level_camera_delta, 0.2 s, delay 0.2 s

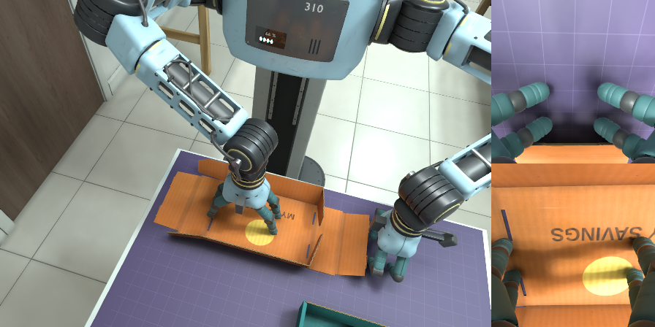R 28 664 357, 0 100 0, 96 0 -27, 112, tips 18 -66 131, 19 66 131, -19 66 131, -19 -66 131. L 298 677 281, 0 100 -1, -27 -1 -96, 39, tips 19 28 112, 19 -27 112, -19 -27 112, -19 28 112. Base. Camera 677, 4 81 59, 100 -5 0

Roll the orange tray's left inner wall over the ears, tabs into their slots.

R499510500501500500489t501501501i500497502m500498501r500503502 L480480505500500500499t500500500i500500500m500500499r500500500 B500500500
